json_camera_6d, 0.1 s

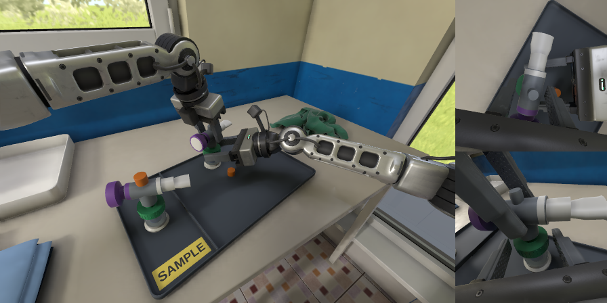R -38 -5 516, -91 9 40, 28 -57 78, 64. L -45 -46 488, 20 58 79, 83 32 -45, 44. Base. Head -15 36. Camera 1116, 0 -81 -59
{"right": {"position": [-0.038, -0.005, 0.516], "rotation": [-0.297, -0.819, -0.490, 0.277, -0.565, 0.777], "gripper": 0.064}, "left": {"position": [-0.045, -0.046, 0.488], "rotation": [0.514, -0.748, 0.420, 0.833, 0.319, -0.451], "gripper": 0.044}, "base": [0.000, 0.000, 0.000], "head": [-0.259, 0.629]}

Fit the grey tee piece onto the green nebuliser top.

{"right": {"position": [-0.016, -0.008, 0.507], "rotation": [-0.297, -0.819, -0.491, 0.277, -0.566, 0.776], "gripper": 0.064}, "left": {"position": [-0.045, -0.046, 0.488], "rotation": [0.513, -0.749, 0.419, 0.833, 0.319, -0.451], "gripper": 0.044}, "base": [0.000, 0.000, 0.000], "head": [-0.260, 0.629]}
